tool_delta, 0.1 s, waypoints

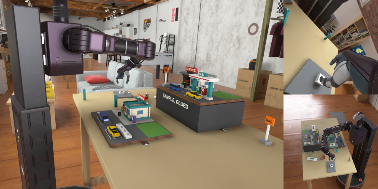R -114 242 1262, -4 98 20, -98 -1 -17, 29, tips 13 11 104, 13 68 106, 5 36 62, -8 34 55, -18 33 50. Base. Camera 1187, 1 25 97, 100 -3 0

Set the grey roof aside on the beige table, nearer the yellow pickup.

R476500518498495487501t500500500i500501499m500500499r500500499l500500500 B500500500
